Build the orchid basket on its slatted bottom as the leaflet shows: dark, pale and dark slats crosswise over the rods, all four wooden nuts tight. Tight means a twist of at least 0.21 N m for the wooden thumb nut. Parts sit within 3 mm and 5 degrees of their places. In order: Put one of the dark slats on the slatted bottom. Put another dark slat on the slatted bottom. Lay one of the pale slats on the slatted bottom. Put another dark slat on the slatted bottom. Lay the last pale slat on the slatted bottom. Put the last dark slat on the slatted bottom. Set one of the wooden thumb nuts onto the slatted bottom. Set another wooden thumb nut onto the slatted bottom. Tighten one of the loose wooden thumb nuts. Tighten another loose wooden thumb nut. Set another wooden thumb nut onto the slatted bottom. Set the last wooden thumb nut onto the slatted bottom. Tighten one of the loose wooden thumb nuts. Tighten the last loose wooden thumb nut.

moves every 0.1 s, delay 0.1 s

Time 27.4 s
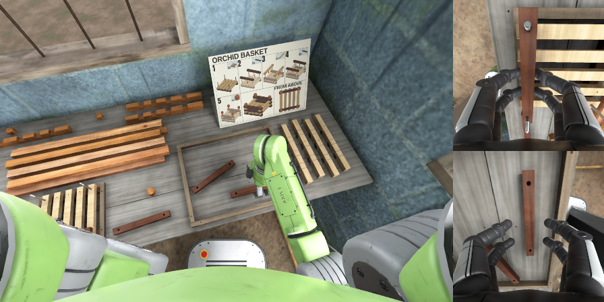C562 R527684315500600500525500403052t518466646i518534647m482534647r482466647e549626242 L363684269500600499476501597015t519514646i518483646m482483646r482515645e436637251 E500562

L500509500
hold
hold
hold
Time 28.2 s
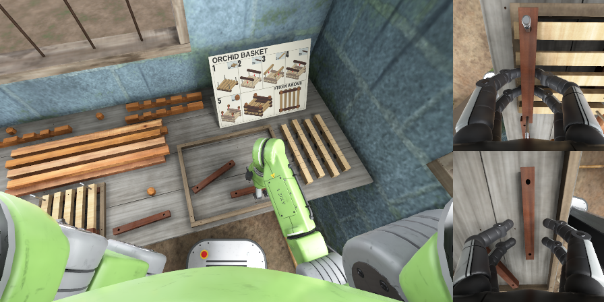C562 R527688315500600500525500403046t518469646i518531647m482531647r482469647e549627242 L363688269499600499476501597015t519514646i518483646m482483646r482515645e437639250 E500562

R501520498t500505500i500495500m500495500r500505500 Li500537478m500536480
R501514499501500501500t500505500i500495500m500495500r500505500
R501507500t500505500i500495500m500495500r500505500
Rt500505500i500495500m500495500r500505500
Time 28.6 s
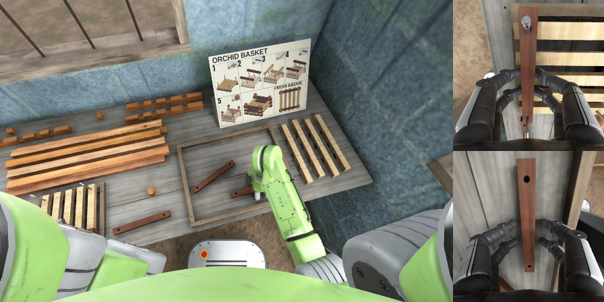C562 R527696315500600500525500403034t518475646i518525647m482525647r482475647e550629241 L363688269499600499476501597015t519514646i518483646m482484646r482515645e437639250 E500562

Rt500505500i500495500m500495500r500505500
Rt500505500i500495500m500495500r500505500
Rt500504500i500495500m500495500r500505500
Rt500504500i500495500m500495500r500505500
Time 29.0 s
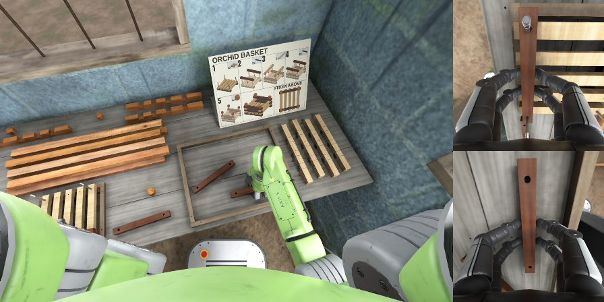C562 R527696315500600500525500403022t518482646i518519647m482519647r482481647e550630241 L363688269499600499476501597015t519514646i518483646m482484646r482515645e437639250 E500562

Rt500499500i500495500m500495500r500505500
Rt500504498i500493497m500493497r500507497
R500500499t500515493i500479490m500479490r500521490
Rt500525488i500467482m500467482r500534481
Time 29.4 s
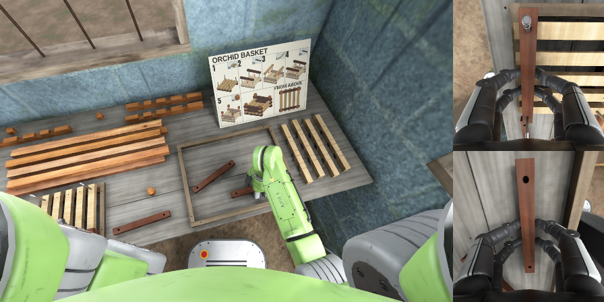C562 R527696315500600500525500403018t518482646i518516647m482517647r482483647e550629241 L363688269499600499476501597015t519514646i518483646m482484646r482515645e437639250 E500562

Rt500527487i500465480m500464479r500537479
Rr500536479
Rt500525487i500465479
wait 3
R502499500
hold
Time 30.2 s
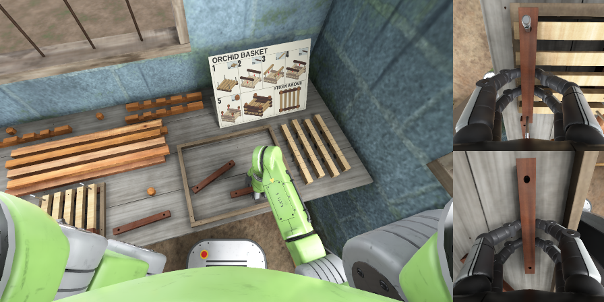C562 R527696315500600500525500403016t518484646i518516646m482516646r482485646e550630241 L363688269499600499476501597015t519514646i518483646m482484646r482515645e437639250 E500562

hold
R501500499
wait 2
R498488502500501500500 L501499499t500487495i500521491m500520492r500482493
R495476506500503500500 Lt500501500i500501500m500501500r500499500
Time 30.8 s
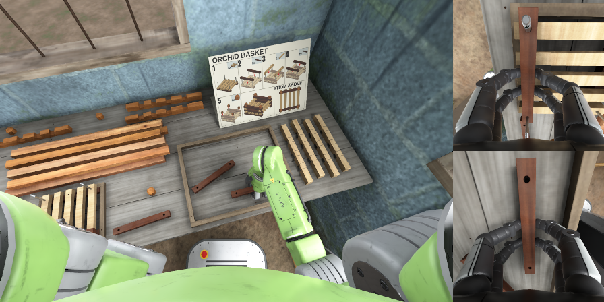C562 R527696315500600500525500403016t518484646i518516646m482516646r482485646e550629241 L363688269499600499476501597015t519514646i518483646m482484646r482515645e437639250 E500562

R487467515500507500500e494489519 L501498499i500499500m500499500r500501500e500501500
R479462523500511500500 Lt500501500i500499500m500499500
R474461530500514500500 L500498500t500501499i500499499m500499499r500501499
R472465532499515500500 L500496501500501500500t500502499i500498499m500498499r500502499
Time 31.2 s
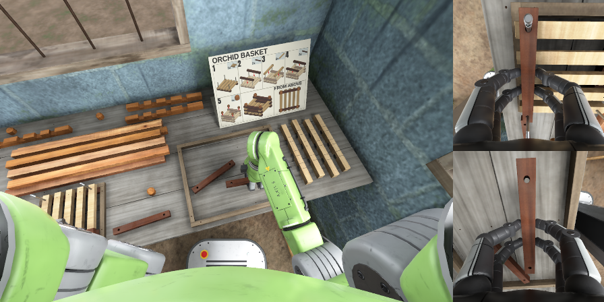C562 R521683321500600501515501401016t518484646i518516646m482516646r482485646e547626248 L363687269499600499476501597020t519517646i518481646m482481646r482517646e437639251 E500562

R473468531499514500500 L502487503500502500500t500510500i500491500m500491500r500509500
R476471527500512500500 L505478507500505500500t500515501i500486501m500486501r500514501
R483478519500509501500 L514474521500516500500t500513501i500487501m500488501r500513501
R489485512500506501500 L523473536500526499500i500493500
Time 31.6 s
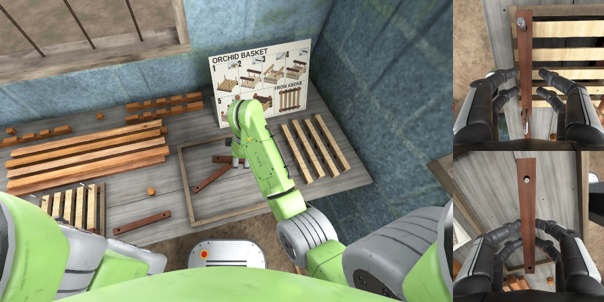C562 R510669334501600500494500400016t518485646i518516646m482516646r482485646e540621265 L364682271499600499480501598038t519527646i518473646m482473646r482525646e437638250 E500562

R496493505501503500500 L528475544501531499500r500504500
R500497501 L528478547501533499500
L526481545501532499500m500499500
R501499499500500501500 L524482540501529499500
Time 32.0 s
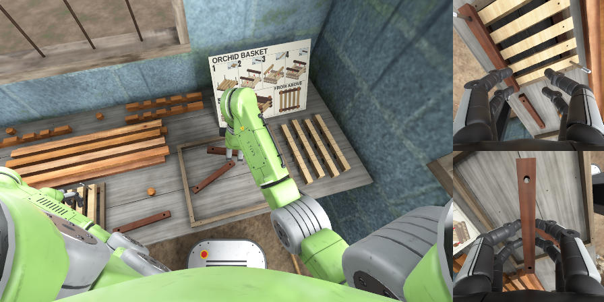C562 R507665338500600500488500401016t518485646i518516646m482516646r482485646e538619269 L375671289499600499524501597051t519533647i518466646m482467647r482533646e439633253 E500562

L519486530501522499500
L513491519501514499500
L507496509501507499500
L502498502
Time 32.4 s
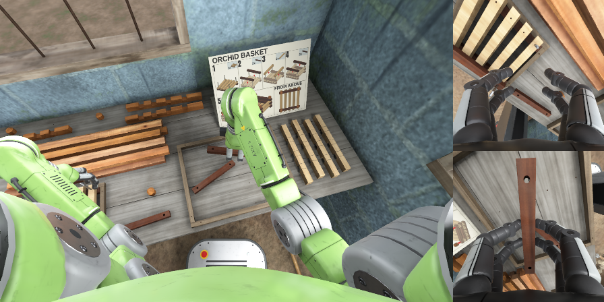C562 R507665338500600500488500401016t518485646i518516646m482516646r482485646e538619269 L383666303499600500555501584051t519534647i518466646m482466647r482534646e438629256 E500562

hold
hold
hold
B499504501
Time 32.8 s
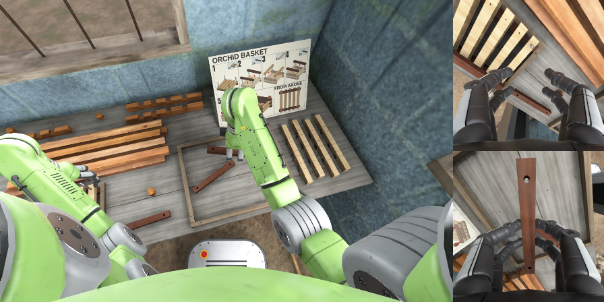C562 R507665338500600500488500401016t518485646i518516646m482516646r482485646e538619269 L383665304500600500556500583051t519534647i518466646m482466647r482534646e438629256 E500562

B497511504
B495519507
B493526510
B491533512
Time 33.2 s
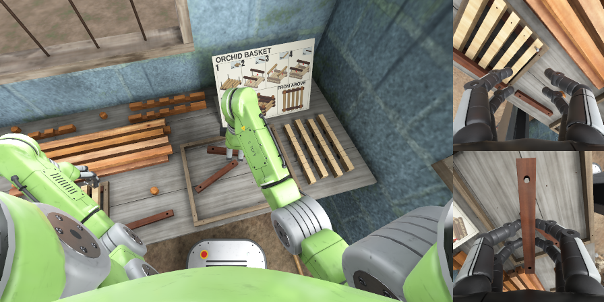C562 R506665338499600500488500401016t518485646i518516646m482516646r482485646e536619268 L382665303499600500556500583051t519534647i518466646m482466647r482534646e436628255 E500562

R496499498500500499500 B489540514
B487545516
B485549518
B484554520
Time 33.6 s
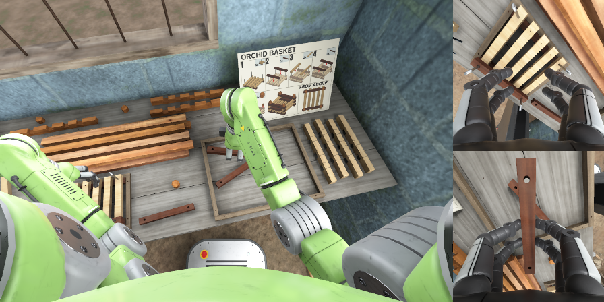C562 R506665337500600500488500401016t518485646i518516646m482516646r482485646e534619268 L383665303500600500556500583051t519534647i518466646m482466647r482534646e435629254 E500562

B484557521
B483559521
B483560522
B483560522
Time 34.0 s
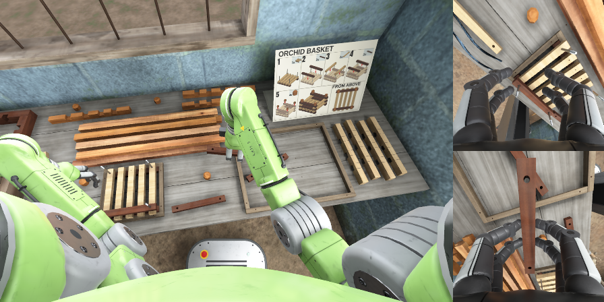C562 R506665338500600500488500401016t518485646i518516646m482516646r482485646e537619269 L383665303500600500556500583051t519534647i518466646m482466647r482534646e438629256 E500562

B483560522
B483558521
B484555520
B485552519
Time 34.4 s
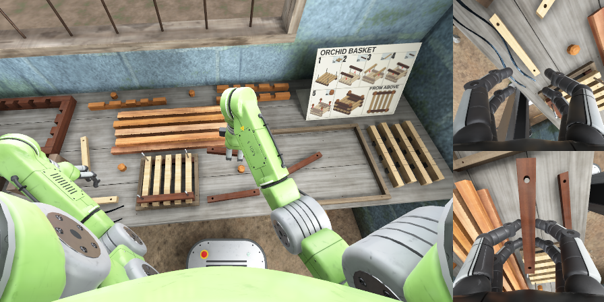C562 R507665338500600500488500401016t518485646i518516646m482516646r482485646e538619269 L383666303500600500556500583051t519534647i518466646m482466647r482534646e439629256 E500562

B487547517
B489541515
R503500500 B490535513
B492529510
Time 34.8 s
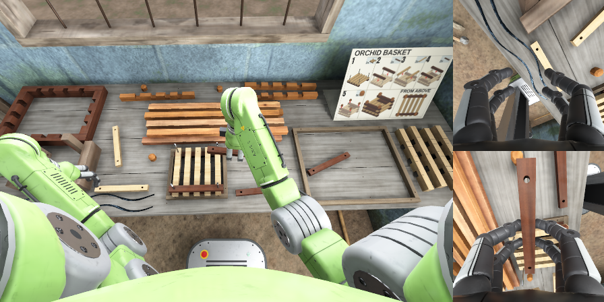C562 R507665338500600500488500401016t518485646i518516646m482516646r482485646e539619269 L384666304500600500556499583051t519534647i518466646m482466647r482534646e440629256 E500562

B494522507
B496514505
B498506503
hold
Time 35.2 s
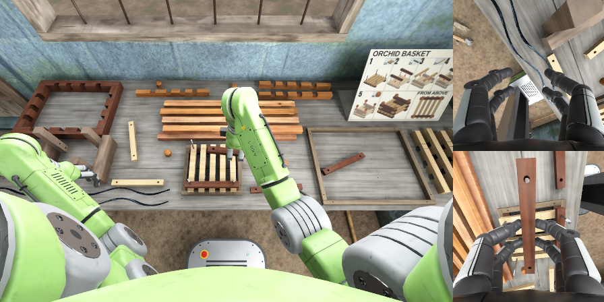C562 R508665338500600500488500401016t518485646i518516646m482516646r482485646e539619269 L384666304500600500556500583052t519534647i518466646m482466647r482534646e440629256 E500562

hold
hold
hold
hold
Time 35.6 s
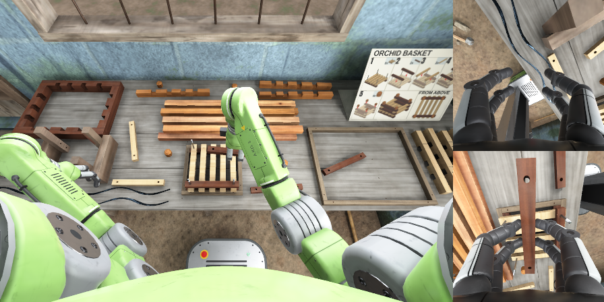C562 R506665338500600500488500401016t518485646i518516646m482516646r482485646e537619269 L383665304500600500556500583052t519534647i518466646m482466647r482534646e438629256 E500562

R486501506500498500500 L502497509500489500500
R473503514500496500500 L506493521500477500500e493494510
R462504521501494500500 L508491533500466500500
R457506524501493500500 L509489540500458500500
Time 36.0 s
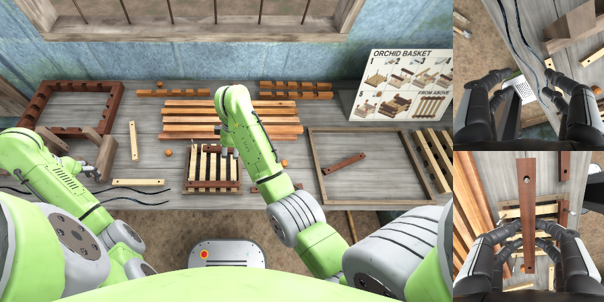C562 R501666341500600499491499400016t518485646i518516646m482516646r482485646e534618274 L384664309500600500541500591052t519534647i518466646m482466647r482534646e437628259 E500562

R463504519501495500500 L510488543500453500500
R475501512501497500500 L511488543501453500500
R489500505 L512491542501453500500
R498499500501499501500 L512496541501453500500
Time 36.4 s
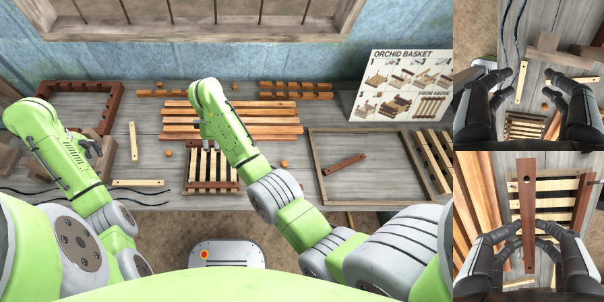C562 R486669349502600499499499400016t518485646i518516646m482516646r482485646e525616283 L389660326500600499475501597052t519534647i518466646m482466647r482534646e432625269 E500562

L512504542501452500500
L511511543501452500500
L510516544501453500500
L510519543501453500500
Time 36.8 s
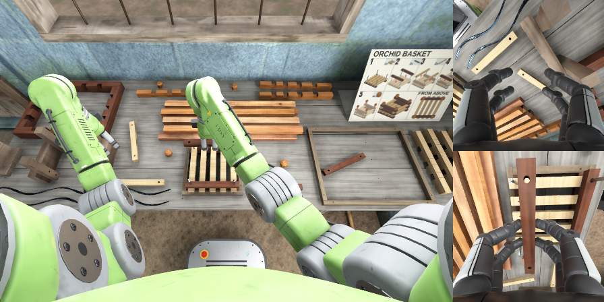C562 R484669350501600500500500400016t518485646i518516646m482516646r482485646e524616284 L393662346500600499417501556052t519534647i518466646m482466647r482534646e428627284 E500562

R501499499 L510518540501455501500
L509516535502460501500
L508511526502469501500
L506507517502479500500
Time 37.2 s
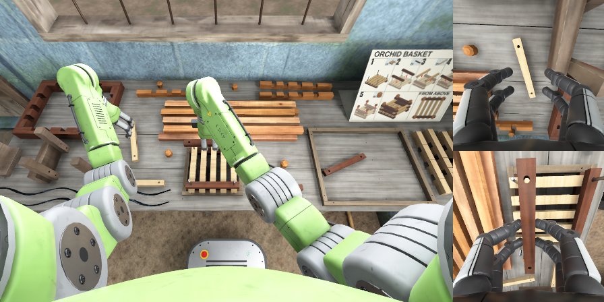C562 R485669349501600500500500400016t518485646i518516646m482516646r482485646e525616283 L398672365500600499401500487052t519534647i518466646m482466647r482534646e428624297 E500562

L503503508502490500500
L500501501501497500500
hold
Le501494498
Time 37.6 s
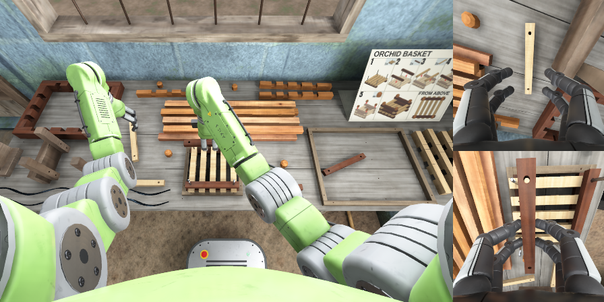C562 R485669349501600500500500400016t518485646i518516646m482516646r482485646e524616284 L398673369501600500404500473052t519534647i518466646m482466647r482534646e427623299 E500562

Le501494498
hold
L501498498
R502499498
hold
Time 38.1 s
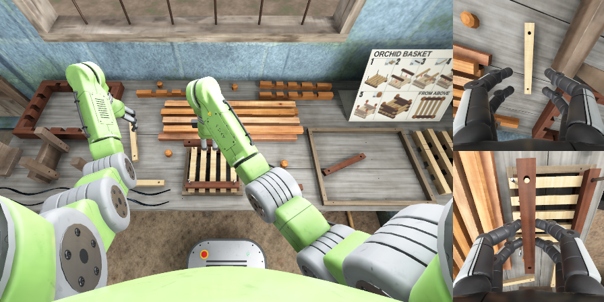C562 R485669349501600500500500400016t518485646i518516646m482516646r482485646e524616284 L398673369501600500404501473052t519534647i518466646m482466647r482534646e427623298 E500562

Le501493499
Le501493499
Le501493499
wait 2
L502509499t500495500i500505500m500505500r500495500
L502520498
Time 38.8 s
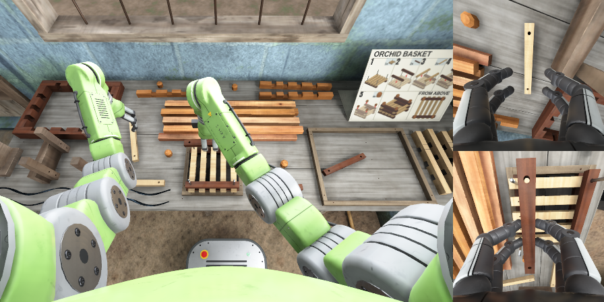C562 R485669349501600500500500400016t518485646i518516646m482516646r482485646e525616284 L398675369500600500404500473050t519532647i518467646m482467647r482533647e428624298 E500562

L501527498t500494500m500505500r500495500
L501530498t500494500i500505500m500505500r500495500
L501531498t500494500m500505500r500495500
L501531498501499501500t500494500i500504500m500505500r500495500
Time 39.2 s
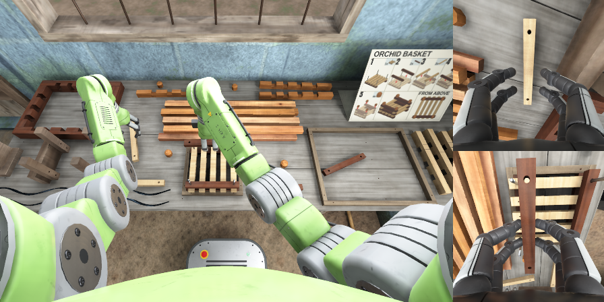C562 R485669349501600500500500400016t518485646i518516646m482516646r482485646e525616283 L398686369501600499404501473037t519525647i518472646m482473647r482527647e428625298 E500562

R501499499 L501525499t500494500i500504500m500505500r500495500
L501518499t500494500i500504500m500505500r500495500
L501509499t500494500i500504500m500505500r500495500
Lt500494500i500504500m500505500r500495500
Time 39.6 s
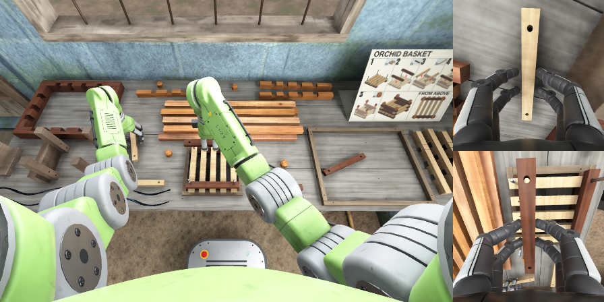C562 R485669349501600500500500400016t518485646i518516646m482516646r482485646e525616283 L398697369500600500404500473025t519518647i518477646m482479647r482521647e428625298 E500562

Lt500494500i500504500m500505500r500495500
L501499498t500500499i500504500m500500499r500495500
Lt500501499i500499500m500499499r500495500
Lt500496499i500501500m500503499r500499500
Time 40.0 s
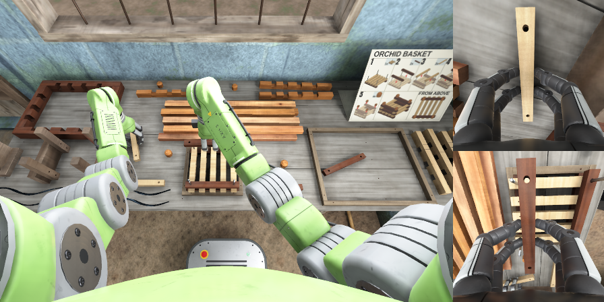C562 R485669349501600500500500400016t518485646i518516646m482516646r482485646e525616284 L398697369500600500404500473020t519515647i518479647m482480647r482516647e428625297 E500562

Lt500486495i500516494m500518494r500485493
Lt500477490i500530486m500531486r500472485
Lt500473485i500539479m500539479r500464478
Li500538480m500538479
Li500537480
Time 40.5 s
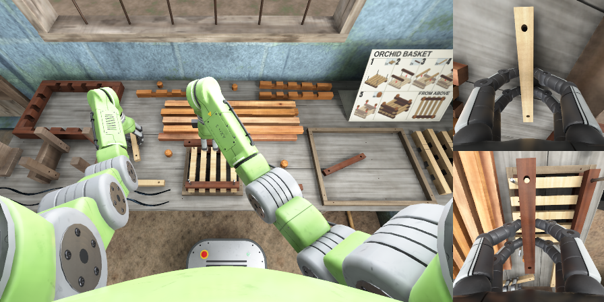C562 R485669349501600500500500400016t518485646i518516646m482516646r482485646e525616284 L398697369500600500404500473015t519512646i518481646m482483646r482514646e428625297 E500562

hold
R501499500501500500500
R502500505502500499500
R502500510503500497500
R502500512504500497500
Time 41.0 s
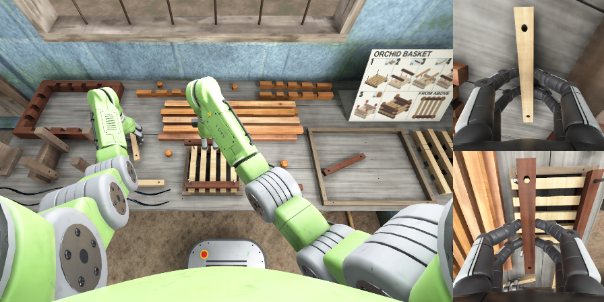C562 R485669352503600503500503400016t518485646i518516646m482516646r482485646e524615285 L398697369500600500404500473015t519512646i518481646m482483646r482514646e428625297 E500562

R502501510504500497500
R502502505
R501504501
R501506499
